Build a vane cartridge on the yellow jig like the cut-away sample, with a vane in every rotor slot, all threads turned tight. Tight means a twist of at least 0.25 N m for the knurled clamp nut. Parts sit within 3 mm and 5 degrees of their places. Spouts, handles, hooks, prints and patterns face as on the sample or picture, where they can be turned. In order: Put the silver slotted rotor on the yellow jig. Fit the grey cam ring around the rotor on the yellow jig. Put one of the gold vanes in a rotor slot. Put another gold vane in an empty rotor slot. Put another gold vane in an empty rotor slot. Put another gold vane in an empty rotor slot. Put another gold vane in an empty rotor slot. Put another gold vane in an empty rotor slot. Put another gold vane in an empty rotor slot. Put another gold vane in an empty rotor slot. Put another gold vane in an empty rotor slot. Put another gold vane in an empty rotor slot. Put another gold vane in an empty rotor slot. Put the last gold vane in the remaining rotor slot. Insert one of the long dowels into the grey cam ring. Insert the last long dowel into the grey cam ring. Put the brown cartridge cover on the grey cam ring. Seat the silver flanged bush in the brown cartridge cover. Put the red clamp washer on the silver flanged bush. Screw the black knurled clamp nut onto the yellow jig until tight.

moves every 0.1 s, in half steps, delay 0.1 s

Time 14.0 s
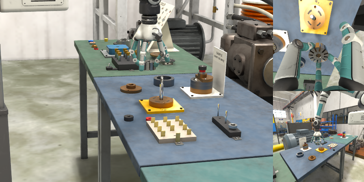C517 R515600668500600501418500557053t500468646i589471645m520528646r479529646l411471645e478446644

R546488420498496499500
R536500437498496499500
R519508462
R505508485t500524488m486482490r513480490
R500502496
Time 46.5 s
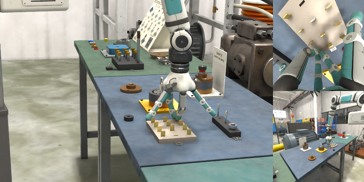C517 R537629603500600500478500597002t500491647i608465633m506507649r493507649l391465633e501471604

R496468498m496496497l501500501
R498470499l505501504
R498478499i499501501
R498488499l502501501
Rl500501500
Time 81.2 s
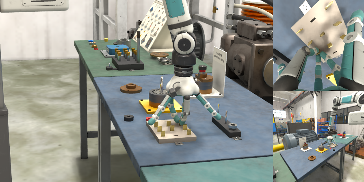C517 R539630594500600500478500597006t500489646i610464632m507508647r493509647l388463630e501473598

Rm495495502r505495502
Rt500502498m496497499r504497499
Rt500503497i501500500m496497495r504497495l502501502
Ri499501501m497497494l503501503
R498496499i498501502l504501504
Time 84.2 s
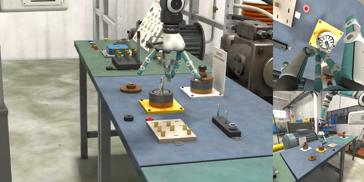C517 R532606645500600499528501596003t500491646i602467638m506507647r493507647l395466636e488451630

R499540508
R499532497
R500516496
R499504497
hold
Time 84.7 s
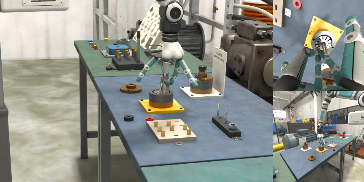C517 R532613648500600500530500595003t500491646i602467638m506507647r493507647l395466636e491458633

hold
hold
hold
hold
R500498496
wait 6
R498506499
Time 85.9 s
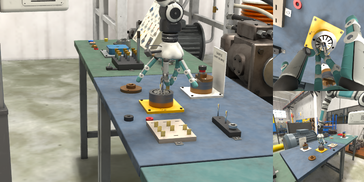C517 R532613648500600500530500595003t500491646i602467638m506507647r493507647l395466636e491458633

R498514499
R501514498
R501510498
R496512498
R496514498
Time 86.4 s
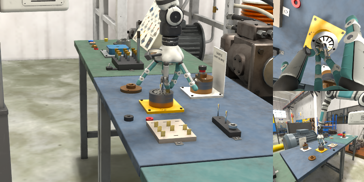C517 R532617648500600500530500595003t500491646i602467638m506507647r493507647l395466636e492461634

R498512499
R499508497
R499504497
hold
hold
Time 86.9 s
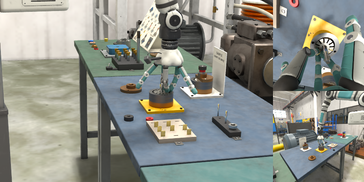C517 R532619648500600500530500595003t500491646i602467638m506507647r493507647l395466636e493463634

Rm498498498r503498498
R498496499t500501500m499499500r501499500l499500500
Rt500499500m500501500r499500500
Rr499500500
R499494497t500499499m500501499r500501499l500500501
R499484497t500499500m501501500r500501500
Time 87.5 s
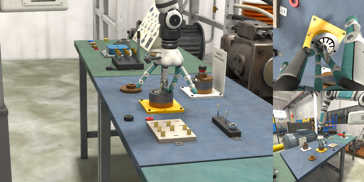C517 R532619648500600500530500595005t500490646i602467638m507508648r492508648l395466636e493463634

R499464497t500497500m502503500r499503500
R499444497t500494501i503499497m503505500r497505500l498499498
R499430497i507498495l495498496
R498426495i508497493r499503499l496498496
R497438472500494500500i507498494m500501500l496499497
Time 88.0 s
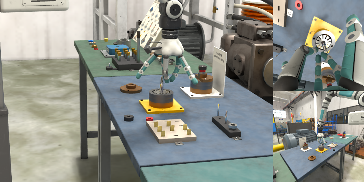C517 R532608648500600500530500595015t500485647i605466636m510512647r490512647l395466636e489454633

R496460448500486500500i503499497l496499497
R497484422500480500500
R496502404500476500500l496499496
R495516397500472500500l496498496
R495524397500472500500i504499496
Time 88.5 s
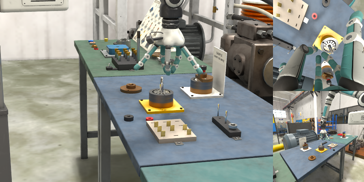C517 R531600632500600500516500599017t500484647i609465633m510513647r490513646l391465632e486446622

R495532402498474499500l498499498
R496538404498474499500
R494546408498474499500
R494554413500476500500
R494562423500480500500
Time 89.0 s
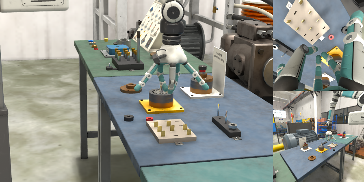C517 R530609605500600500491500600017t500484647i609465632m510513647r490513646l388463629e492452606

R496568435498484499500
R496568459498488499500
R497558481
R498538495
R498518499
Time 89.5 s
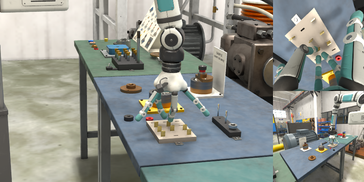C517 R529627591500600501478499597017t500484647i609465632m510513647r490513646l388463629e499467595

hold
hold
R497498501
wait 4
R497498501
hold
hold
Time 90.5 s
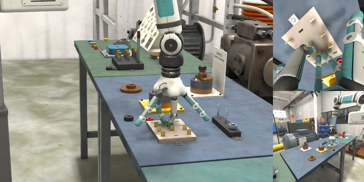C517 R529630591500600500478500597017t500484647i609465632m510513647r490513646l388463629e499470595

hold
Rt500504500m497497500r502498501
Rt500505500m496495500r503496501
Rt500506500r503496500
Rt500506500m496494499r504494499
Rt500506500m495494501r504494499
Rt500506500m495494502r505494501
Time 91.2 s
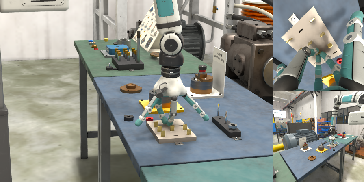C517 R529630591500600500478500597006t500490647i609465632m507508647r493509647l388463629e499470595

R498496499t500503498m496496499r503497499
R498494499t500504496i501499499m496496494r504496495l504501503
R498488499i499500500l506502505
R498478499t500504497i499500501m497497495r504497496l506502505
R497470501i499500501m497497497
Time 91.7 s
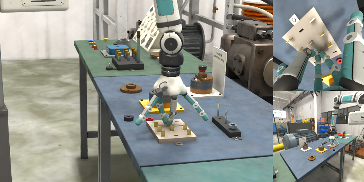C517 R529628591500600500478500597003t500492647i609465633m506507648r493508648l391464632e499468595

R497468501m497497498l504502504
R497474501m496496497l504502503
R498484499
R498492499i499501501r503496497
Rl501500501
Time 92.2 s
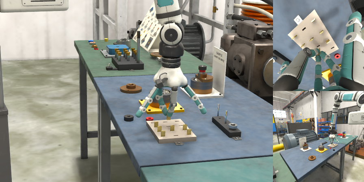C517 R529622591500600500478500598003t500492646i607465634m506508648r493508647l397467637e497463596

hold
hold
R498496504500502500500r504497498
R499494513500506500500t500503499
R500486530500518500500
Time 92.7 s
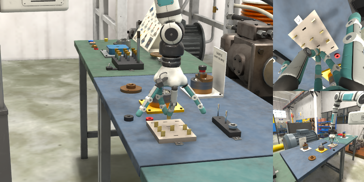C517 R529622591500600500478500598003t500492646i607466635m506508648r493508647l398467638e497462596

R499478552500530500500
R499470574500542500500
R498466589500552500500
R499464598500558500500
R498466600500560500500
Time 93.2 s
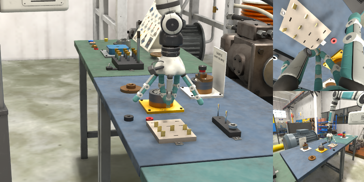C517 R530616607500600500510500599003t500492647i607466635m506508648r493508647l398467638e495457607

R500468600501560498500
R500472600503560499500
R499482598502558501500
R500494590502554501500
R501512564502540501500
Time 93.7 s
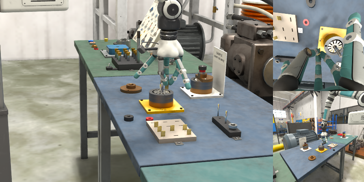C517 R530608635500600499561500579003t500492647i607466635m506508648r493508647l398467638e490452626

R499526537502524501500
R498526514
R499516502501504498500
hold
hold
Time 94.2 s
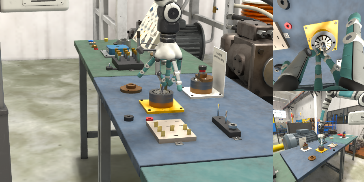C517 R530613645500600500577500564003t500492647i607466635m506508648r493508647l398467638e491457632

hold
hold
hold
R500498496
hold
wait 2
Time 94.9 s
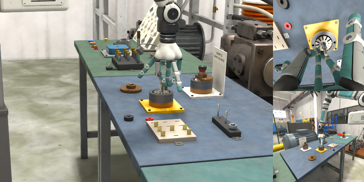C517 R530613645500600500577500564003t500492647i607466635m506508648r493508647l398467638e491457632

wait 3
R499506497
R499514497
R499514497
R499510497
R499510497
R498512499
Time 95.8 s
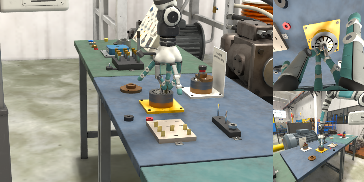C517 R530616645500600500577500564003t500492647i607466635m506508648r493508647l398467638e492460632

R498512499
R498508499
R499504497
hold
hold
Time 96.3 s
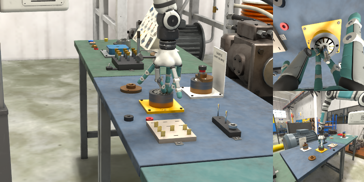C517 R530619645500600500577500564003t500492647i607466635m506508648r493508647l398467638e493462633

hold
R498496499t500502499m498498499r502498499
Rt500501500m500499500r500499500
Rt500499500m500501500r500501500
R499496497r500501500
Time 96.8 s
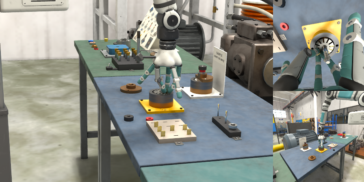C517 R530619645500600500577500564004t500492647i607466635m507508648r493509648l398467638e493462633

R501492498t500499499m501501499r499501499
R501484498t500498499r499501499
R498460499t500495500m503504500r497504500l499500499
R496438494500498500500t500493501i503499497m503505500r497505500l494498496
R494422480500490500500t500495500i505498496r499503499l492497493
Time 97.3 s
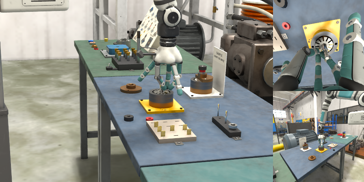C517 R530615645500600500577500564009t500489646i607466635m508510647r491511647l398467638e492458632

R492420459500478500500i505498495m501502499r500501499l492497493
R486440431500462500500i504499496l494498495
R481466404499448502500i503499497
R479488393499440502500
R480504391500438500500l500500499
